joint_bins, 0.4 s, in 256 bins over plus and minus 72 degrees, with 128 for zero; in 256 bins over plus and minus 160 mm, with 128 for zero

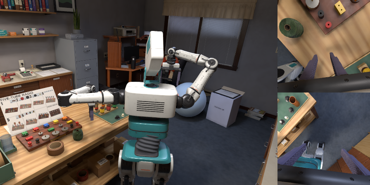R joints 148 36 -108 103 -42 98 -117, 341 -150 407, 0 0 -100, 0 -100 0, 128. L joints 88 113 -94 130 -94 85 -47, 235 465 102, -1 1 -100, 91 42 0, 45. Torso joints 383. Base. Camera -1086 44 884, 93 3 -37, 5 -100 5

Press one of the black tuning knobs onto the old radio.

128 128 128 128 128 128 128 255 125 93 131 127 127 128 156 90 128 128 128 128
